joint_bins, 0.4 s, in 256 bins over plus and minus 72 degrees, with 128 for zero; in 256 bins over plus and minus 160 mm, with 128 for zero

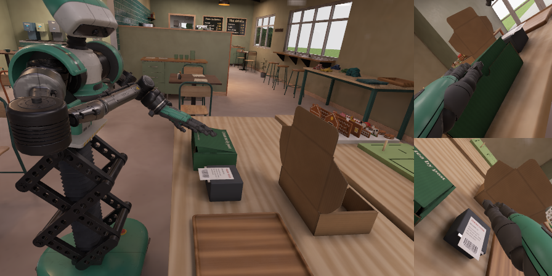R joints 79 69 -76 142 40 -83 66, 432 -187 977, 15 -14 -98, 99 9 14, 30, tips 55 104 75, 27 144 97, 4 154 102, -17 145 97, -40 123 85. L joints 9 69 -35 124 56 -13 0, 429 137 844, 31 -34 -89, -64 62 -46, 31, tips 55 -104 74, 26 -146 93, 4 -154 99, -18 -146 96, -40 -123 84. Torso joints 254. Base. Camera 457 -936 1315, 6 92 -39, 100 -5 5

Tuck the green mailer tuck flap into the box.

123 120 116 125 87 114 130 80 128 128 128 128 128 128 128 128 128 128 128 128 128 128 128 145 149 119 124 210 129 60 62 128 128 128 127 129 129 128 128 130 128 126 126 128 127 127 128 128 128 128
